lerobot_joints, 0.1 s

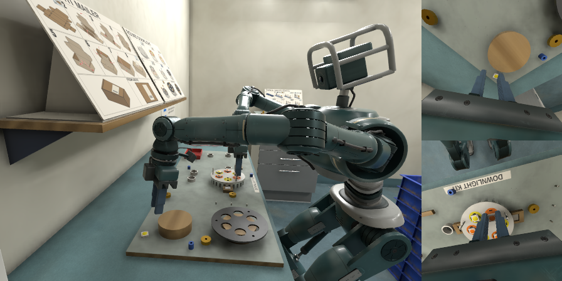R joints 112 10 -105 100 -70 76 -96, 387 24 66, 0 0 -100, 0 100 0, 17. L joints 110 35 -118 61 -75 78 -126, 618 319 77, 15 7 -99, -52 85 -2, 26. Torso joints 252. Base. Camera 455 828 392, 5 -97 -25, -100 -6 3
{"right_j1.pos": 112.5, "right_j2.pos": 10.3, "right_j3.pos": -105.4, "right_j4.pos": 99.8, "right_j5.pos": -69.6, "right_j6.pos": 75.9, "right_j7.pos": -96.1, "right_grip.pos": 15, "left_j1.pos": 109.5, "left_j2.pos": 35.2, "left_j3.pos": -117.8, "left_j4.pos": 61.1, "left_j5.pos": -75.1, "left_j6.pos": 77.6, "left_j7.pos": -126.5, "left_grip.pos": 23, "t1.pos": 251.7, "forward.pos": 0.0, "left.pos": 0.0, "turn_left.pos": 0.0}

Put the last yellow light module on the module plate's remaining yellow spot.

{"right_j1.pos": 112.5, "right_j2.pos": 10.3, "right_j3.pos": -105.4, "right_j4.pos": 99.8, "right_j5.pos": -69.6, "right_j6.pos": 75.9, "right_j7.pos": -96.2, "right_grip.pos": 9, "left_j1.pos": 106.7, "left_j2.pos": 35.2, "left_j3.pos": -117.1, "left_j4.pos": 55.2, "left_j5.pos": -76.0, "left_j6.pos": 76.1, "left_j7.pos": -137.6, "left_grip.pos": 23, "t1.pos": 251.6, "forward.pos": -0.2, "left.pos": 0.0, "turn_left.pos": 0.0}
